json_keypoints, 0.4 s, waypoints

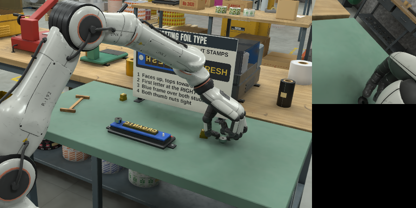R 630 -385 10, -1 0 -100, 16 -99 -1, 8, tips 24 45 155, 25 86 157, 9 62 105, -14 57 94, -30 55 84. Base. Camera -450 -521 553, 88 31 -37, 35 -94 4
{"arm": {"points": [631.0, -385.9, 129.5, 628.0, -371.7, 9.6, 632.6, -399.0, 9.4], "thumb": [24.1, 44.8, 154.9], "index": [25.0, 85.7, 157.2], "middle": [9.2, 62.0, 105.3], "ring": [-13.8, 57.4, 93.6], "little": [-30.0, 55.3, 84.4]}, "base": [0.0, 0.0, 0.000]}

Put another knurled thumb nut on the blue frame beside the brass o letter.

{"arm": {"points": [629.7, -385.3, 133.5, 628.0, -373.7, 13.5, 632.0, -396.5, 13.5], "thumb": [25.2, 48.1, 153.2], "index": [26.0, 82.8, 155.2], "middle": [9.2, 61.5, 99.4], "ring": [-13.8, 57.4, 90.0], "little": [-30.1, 56.3, 81.4]}, "base": [-0.1, 0.0, 0.000]}
